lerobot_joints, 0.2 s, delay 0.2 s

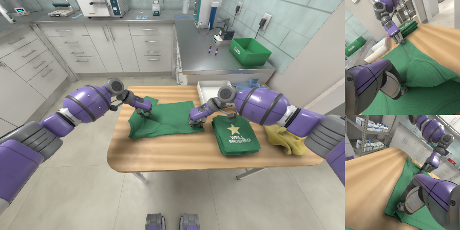R joints 82 43 -77 85 101 -58 -65, 483 -120 817, 0 0 -100, -4 100 0, 0, tips 15 37 124, 16 60 125, 6 44 73, -10 40 65. L joints 75 36 -57 72 91 -67 -63, 540 141 819, 0 0 -100, -12 99 0, 0, tips 16 -39 122, 17 -55 124, 6 -45 63, -10 -43 56. Torso joints 442. Base. Head 0 52. Camera 157 0 1320, 62 0 -78, 0 -100 0
{"right_j1.pos": 82.2, "right_j2.pos": 43.3, "right_j3.pos": -76.5, "right_j4.pos": 84.6, "right_j5.pos": 101.3, "right_j6.pos": -58.4, "right_j7.pos": -64.5, "right_grip.pos": 0, "right_thumb_x.pos": 15.3, "right_thumb_y.pos": 36.6, "right_thumb_z.pos": 123.6, "right_index_x.pos": 15.6, "right_index_y.pos": 60.2, "right_index_z.pos": 124.8, "right_middle_x.pos": 5.8, "right_middle_y.pos": 43.8, "right_middle_z.pos": 72.8, "right_ring_x.pos": -9.8, "right_ring_y.pos": 40.4, "right_ring_z.pos": 64.9, "left_j1.pos": 74.6, "left_j2.pos": 35.9, "left_j3.pos": -56.6, "left_j4.pos": 71.8, "left_j5.pos": 90.6, "left_j6.pos": -67.1, "left_j7.pos": -63.3, "left_grip.pos": 0, "left_thumb_x.pos": 15.8, "left_thumb_y.pos": -39.4, "left_thumb_z.pos": 122.4, "left_index_x.pos": 16.6, "left_index_y.pos": -55.2, "left_index_z.pos": 123.7, "left_middle_x.pos": 6.2, "left_middle_y.pos": -45.1, "left_middle_z.pos": 62.5, "left_ring_x.pos": -9.9, "left_ring_y.pos": -42.9, "left_ring_z.pos": 56.0, "t1.pos": 442.3, "forward.pos": 0.0, "left.pos": 0.0, "turn_left.pos": 0.0, "pan.pos": -0.1, "tilt.pos": 51.7}

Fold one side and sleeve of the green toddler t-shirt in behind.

{"right_j1.pos": 82.1, "right_j2.pos": 43.3, "right_j3.pos": -76.5, "right_j4.pos": 84.4, "right_j5.pos": 101.3, "right_j6.pos": -58.4, "right_j7.pos": -64.6, "right_grip.pos": 3, "right_thumb_x.pos": 15.4, "right_thumb_y.pos": 35.3, "right_thumb_z.pos": 123.5, "right_index_x.pos": 15.7, "right_index_y.pos": 60.5, "right_index_z.pos": 125.1, "right_middle_x.pos": 5.7, "right_middle_y.pos": 43.8, "right_middle_z.pos": 72.8, "right_ring_x.pos": -9.8, "right_ring_y.pos": 40.4, "right_ring_z.pos": 65.0, "left_j1.pos": 74.9, "left_j2.pos": 36.3, "left_j3.pos": -56.5, "left_j4.pos": 72.8, "left_j5.pos": 90.6, "left_j6.pos": -67.5, "left_j7.pos": -62.5, "left_grip.pos": 10, "left_thumb_x.pos": 15.3, "left_thumb_y.pos": -29.6, "left_thumb_z.pos": 123.7, "left_index_x.pos": 15.0, "left_index_y.pos": -64.0, "left_index_z.pos": 125.0, "left_middle_x.pos": 6.2, "left_middle_y.pos": -43.4, "left_middle_z.pos": 73.6, "left_ring_x.pos": -9.9, "left_ring_y.pos": -39.8, "left_ring_z.pos": 65.1, "t1.pos": 442.3, "forward.pos": 0.0, "left.pos": 0.1, "turn_left.pos": 0.0, "pan.pos": -0.1, "tilt.pos": 51.7}
